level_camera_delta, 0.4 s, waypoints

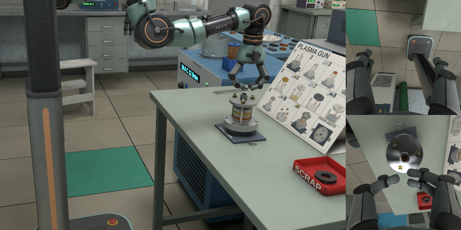R 252 386 1212, 0 100 0, 99 0 17, 14, tips 0 -16 130, 12 15 131, -12 15 130. L -162 328 1728, 0 100 0, 33 0 -94, 126, tips 0 75 145, 12 -74 147, -12 -74 147. Base. Camera 554, 2 37 93, 100 -4 0

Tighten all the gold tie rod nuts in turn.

R504500493499506500501t500500500i500500500m500500500 L500500501500500500500 B500500500
